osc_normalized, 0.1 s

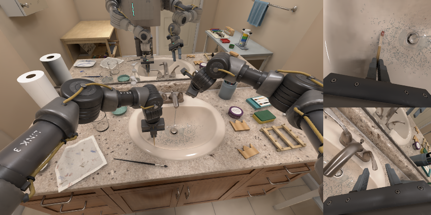R 729 -211 1001, 67 0 -74, 63 -52 57, 45. L 567 2 828, 8 0 -100, 3 -100 1, 6. Base. Head -5 44. Camera 132 -6 1462, 71 -6 -70, -8 -100 0

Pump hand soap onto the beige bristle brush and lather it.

[0.000, 0.000, 0.000, 0.000, 0.000, 0.000, 0.18, 0.068, -0.006, -0.005, 0.000, 0.000, 0.000, 1.00, 0.000, 0.000, 0.000, 0.000, 0.000]
